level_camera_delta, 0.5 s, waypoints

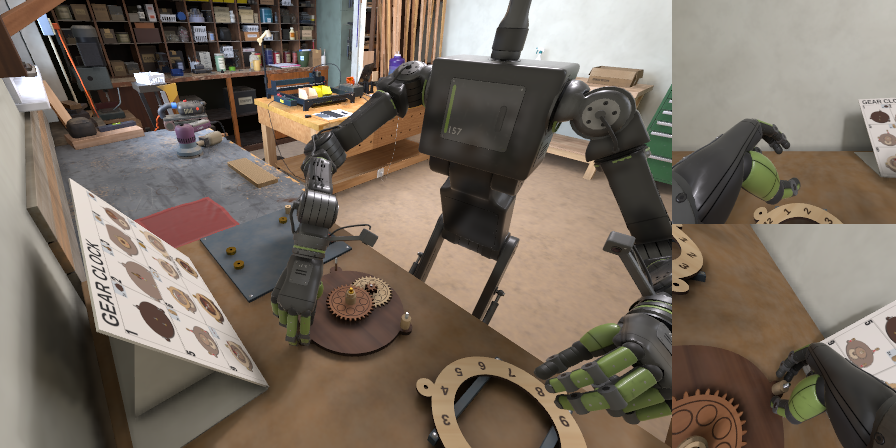R -48 480 381, -4 100 -3, -26 -4 -96, 28, tips 15 25 124, 24 68 125, 6 68 125, -10 40 65, -21 39 59. L 257 341 202, -81 58 -8, 34 57 74, 45, tips 15 -17 124, 24 -77 125, 7 -77 125, -10 -40 66, -21 -39 60. Base. Camera 1362, 1 54 84, 100 -2 0

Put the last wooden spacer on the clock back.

R497448514500500500502t500499500i500502500m500501500r500500500l500500500 L500500500500500500499t500500500i500501500m500500500r500500500l500500501 B500500500
